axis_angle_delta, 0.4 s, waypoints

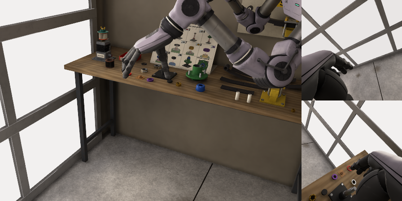R 428 -347 346, 0 0 -100, 100 0 0, 96, tips 15 -12 123, 26 105 124, 5 106 125, -16 106 122, -40 102 103. L 593 424 346, 0 0 -100, -100 0 0, 96, tips 15 12 123, 26 -105 124, 5 -106 125, -16 -106 122, -40 -102 103. Base. Camera 522 1204 644, 7 -89 -44, -99 -9 4

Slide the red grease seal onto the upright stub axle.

right position: 0.0 0.1 0.0; rotation: 0.67 -0.74 -0.03 0.2
left position: 0.0 0.0 0.0; rotation: 0.79 0.62 0.01 0.2
base: 2.9 -2.8 13.6
